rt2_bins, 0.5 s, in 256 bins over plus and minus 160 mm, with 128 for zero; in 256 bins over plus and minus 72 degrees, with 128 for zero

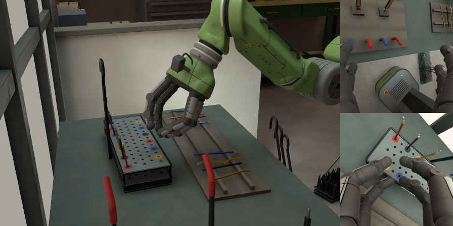R 618 -400 99, 54 -22 -81, 13 -93 35, 11, tips 18 -14 146, 18 13 146, -18 11 146, -18 -11 146. L 601 38 140, 11 -58 -81, -59 -69 41, 126, tips 18 74 147, 18 -74 147, -18 -74 147, -18 74 147. Base. Camera 1067 92 394, -65 -67 -37, -71 70 -3

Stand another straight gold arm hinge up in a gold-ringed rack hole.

0 105 164 131 77 167 205 235 128 129 128 128 127 128 128 128 128 128 128 128 128 128 128 128 128 128 0 128 128 128 128 128 128 128 128 128 128 128 128 128 128 128
